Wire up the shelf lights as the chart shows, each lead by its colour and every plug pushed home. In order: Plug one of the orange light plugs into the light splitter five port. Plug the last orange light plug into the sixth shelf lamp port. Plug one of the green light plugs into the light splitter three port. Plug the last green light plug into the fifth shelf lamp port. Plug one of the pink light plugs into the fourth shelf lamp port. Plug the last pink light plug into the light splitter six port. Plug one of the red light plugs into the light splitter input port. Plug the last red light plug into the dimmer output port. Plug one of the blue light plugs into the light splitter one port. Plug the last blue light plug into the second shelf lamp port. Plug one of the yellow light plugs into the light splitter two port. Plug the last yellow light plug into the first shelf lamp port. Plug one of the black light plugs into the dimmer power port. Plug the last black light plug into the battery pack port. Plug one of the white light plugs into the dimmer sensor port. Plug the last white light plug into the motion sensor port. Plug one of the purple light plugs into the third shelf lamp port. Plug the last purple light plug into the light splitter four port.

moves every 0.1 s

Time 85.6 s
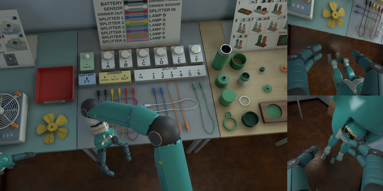C568 R476757284537554425430463439070t500451646i512538647m488538647e514691298 L384754290523593529593470520071t500549646i512461647m488461647e340722212

Rt500509500i500488500m500488500 L442488490511502493500t500491500i500512500m500512500
Rt500509500i500488500m500488500 L448490490511502493500t500491500i500512500m500512500
Rt500509500i500488500m500488500 L455492492510501493500t500491500i500513500m500513500
Rt500512500i500489500m500489500 L466494494508501495500t500489500i500512500m500512500
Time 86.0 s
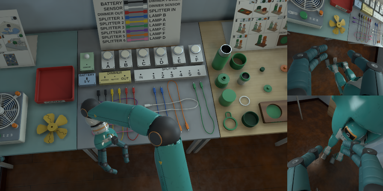C568 R476757284537554425430463439045t500462646i512524647m488524647e514690298 L362749286534584542590458512045t500538646i512475647m488475647e341716190

Rt500512500i500494500m500494500 L478496496506501497500t500488500i500506500m500506500
Rt500512500i500496500m500496500 L490498498t500487499i500504499m500504499
Rt500510500i500499500m500499500 L497500500t500490499
Rt500506498i500494498m500494498 L500500500500500500500t500494498i500507498m500507498
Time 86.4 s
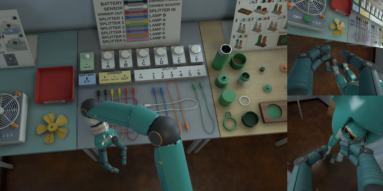C568 R476757284537554425430463439026t500476646i512519647m488519647e514690298 L358748286536582545589456510026t500524645i512481646m488481646e343714186

Rt500504500i500499500m500499500 L500500500t500497500i500501500m500501500
Rt500505499i500497499m500497499 Lt500495499i500502499m500502499
Rt500502501i500502501m500502501 Lt500499501i500498501m500498501 B502498499
Rt500501500 Lt500496499i500502500m500502500 B505494497
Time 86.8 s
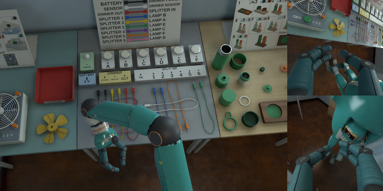C568 R476757284537555425430463439019t500480645i512517646m488517646e514690298 L358748286536582545589456510020t500520645i512483646m488483646e343714186

Lt500490497i500508498m500508498 B508488495
Ri500501500m500501500 Lt500499500i500499500m500499500 B511484493
Li500496501m500496501 B515480491
Lt500505502 B518476489
